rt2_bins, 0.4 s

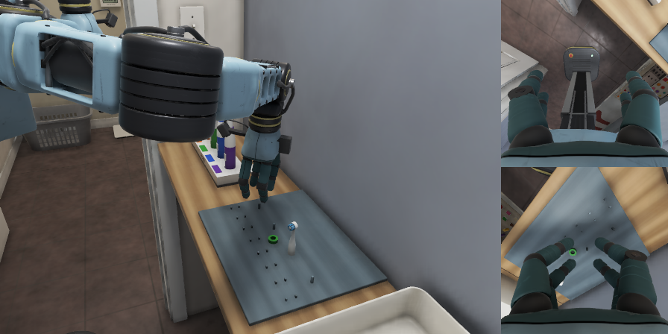R 351 -437 107, -1 5 -100, 97 26 0, 28, tips 19 -22 131, 19 22 131, -19 22 131, -19 -22 131. L 283 -35 278, 0 0 -100, 0 -100 0, 112, tips 19 66 131, 19 -66 131, -19 -66 131, -19 66 131. Base. Camera -175 -763 494, 73 48 -48, 56 -83 2

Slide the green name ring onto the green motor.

0 120 114 94 127 129 76 192 128 128 128 128 128 128 128 128 128 128 128 128 128 128 128 128 128 128 0 128 128 128 128 128 128 128 128 128 128 128 128 128 128 128
